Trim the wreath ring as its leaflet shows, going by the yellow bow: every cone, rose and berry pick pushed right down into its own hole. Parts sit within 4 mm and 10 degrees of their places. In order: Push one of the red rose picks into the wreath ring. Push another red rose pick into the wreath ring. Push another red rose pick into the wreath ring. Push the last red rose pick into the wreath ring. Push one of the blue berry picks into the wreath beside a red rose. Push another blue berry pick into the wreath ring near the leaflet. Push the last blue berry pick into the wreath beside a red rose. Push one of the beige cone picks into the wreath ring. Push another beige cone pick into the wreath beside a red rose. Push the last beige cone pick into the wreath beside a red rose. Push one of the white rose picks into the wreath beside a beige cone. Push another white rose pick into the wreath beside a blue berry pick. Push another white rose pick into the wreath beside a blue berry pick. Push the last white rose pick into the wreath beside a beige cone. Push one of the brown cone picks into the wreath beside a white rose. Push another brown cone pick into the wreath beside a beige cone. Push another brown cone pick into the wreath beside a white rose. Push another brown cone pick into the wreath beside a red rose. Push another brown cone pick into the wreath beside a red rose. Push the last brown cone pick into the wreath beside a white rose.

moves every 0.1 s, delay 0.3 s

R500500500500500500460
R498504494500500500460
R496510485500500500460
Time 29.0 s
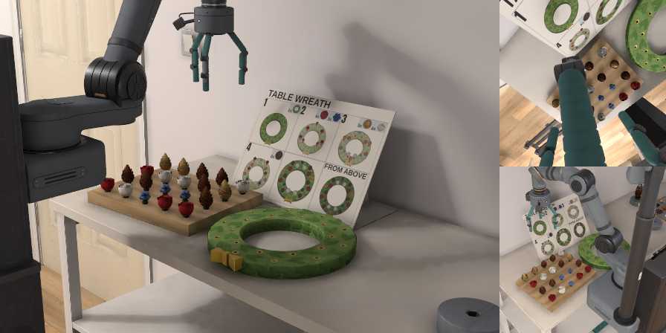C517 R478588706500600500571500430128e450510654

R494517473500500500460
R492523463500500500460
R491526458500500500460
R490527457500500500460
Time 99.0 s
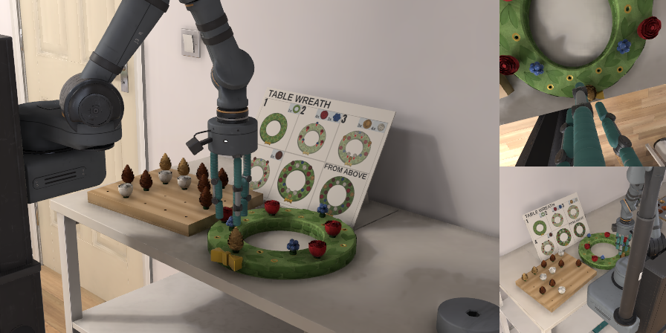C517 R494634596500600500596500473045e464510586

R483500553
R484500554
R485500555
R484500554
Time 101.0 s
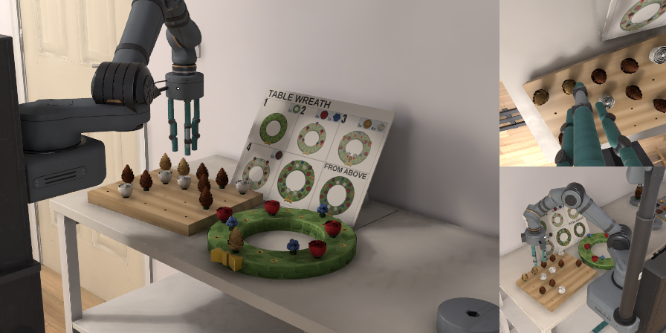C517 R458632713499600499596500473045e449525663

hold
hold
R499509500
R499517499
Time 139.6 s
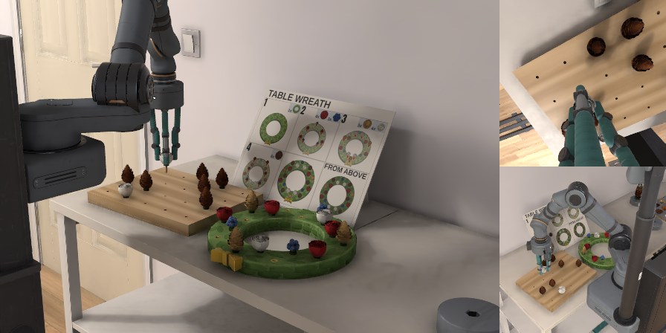C517 R446635703500600501592501460035e443521659

R545498468
R545500469
R545500469
R544500469e521503477
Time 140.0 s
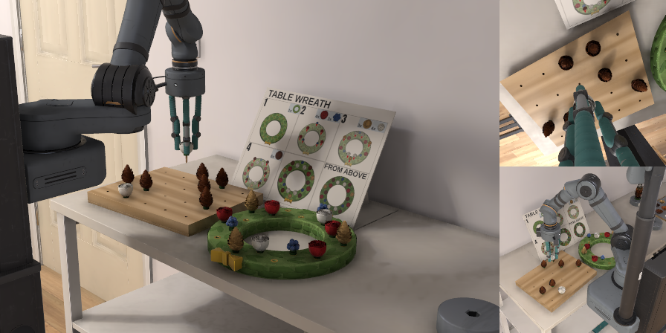C517 R461625693499600501592501460035e450514647

R545500468
R544500468
R544501469
R544501469
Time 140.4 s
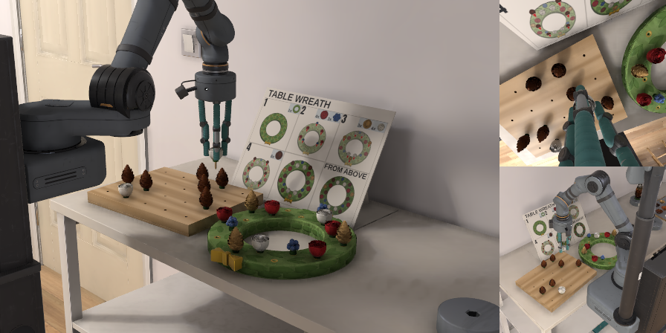C517 R483625678499600500592501460035e459514638

R544500469
R544500468
R544500468
R544502469
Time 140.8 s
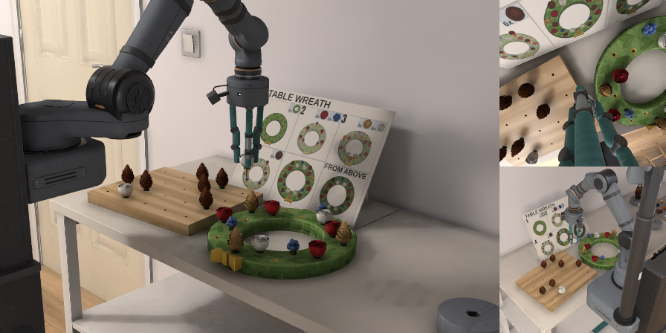C517 R500625666499600500592501460035e469516630

R543506470
R539511473
R528516481
R516518489
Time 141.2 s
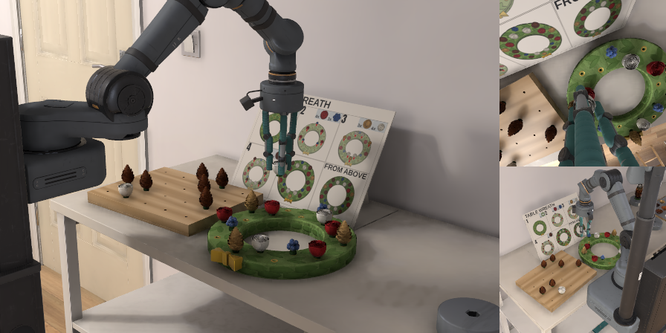C517 R522626651499600500592501460035e480520623

R507512496
hold
hold
hold
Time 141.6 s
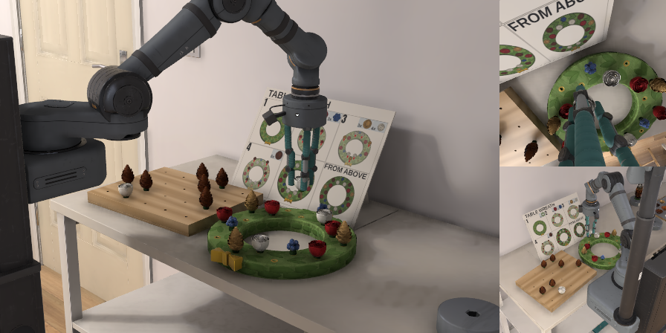C517 R532632643499600500592501460035e488527619

R499510500
R499519500
R500523501
R500522501
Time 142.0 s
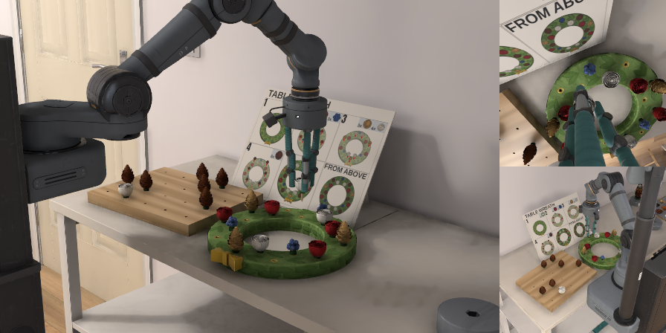C517 R532633643500600500592500460035e489527619

R500519500
R500515500
R500513500
R500512500
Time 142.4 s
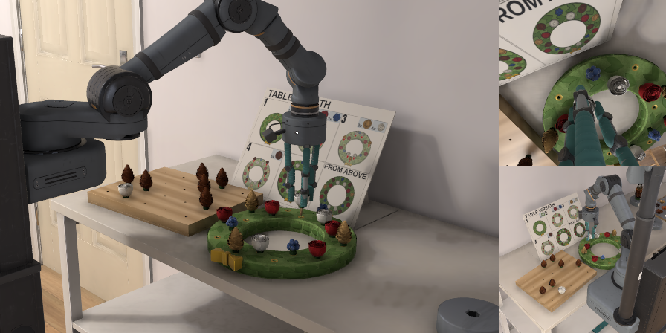C517 R532642643499600500592501460035e492532621

R499507500
R500503500
hold
hold
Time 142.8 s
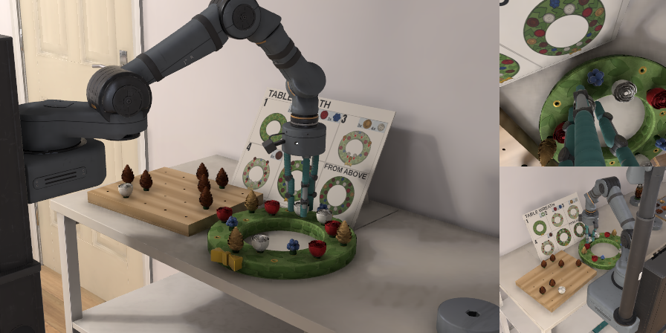C517 R532648643500600500592500460035e493536622

R500502500500500500514
hold
R500501500
hold
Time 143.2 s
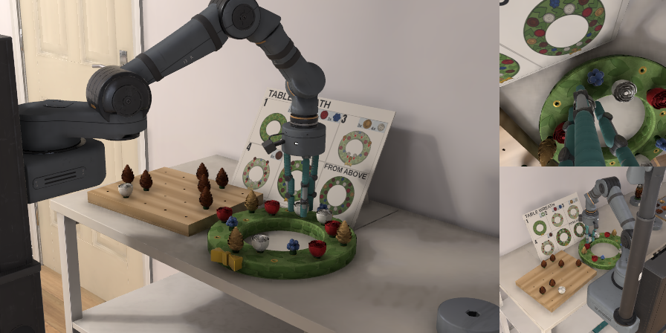C517 R532648643500600500592500460035e493536622

hold
hold
hold
hold
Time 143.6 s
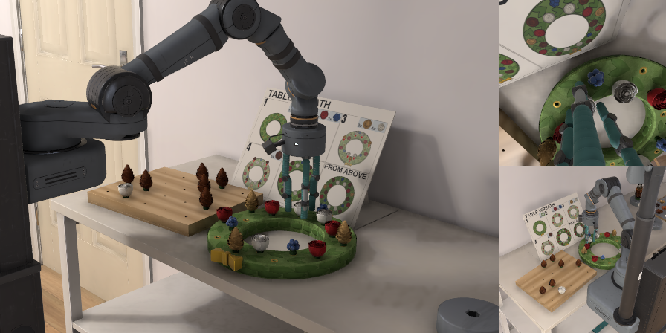C517 R532648643500600500592500460049e493536622

R500488500e495495495
R498475500
R491464502
R482460506
R468470512499498500500
R455485515499496501500
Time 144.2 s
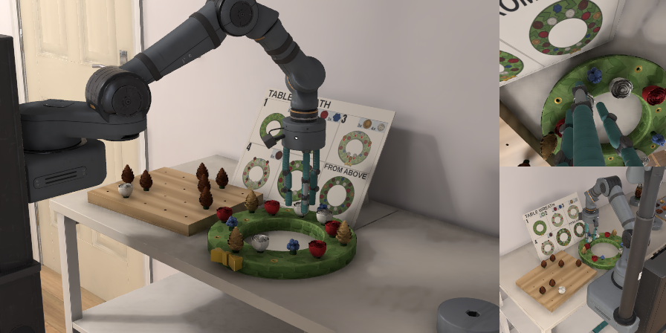C517 R532645643500600500592500460049e491533620

R449495516500494501500
R449499516500493501500
R448500516500492501500
R448500517500492501500
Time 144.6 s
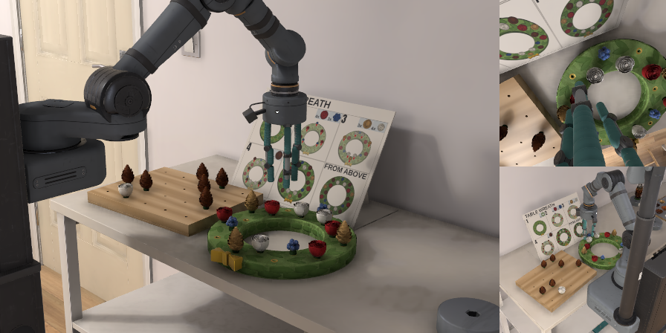C517 R519630647501600500593500463049e480521620

R448500517500492501500
R448500516500492501500
R449500516500492501500
R448500516500492501500
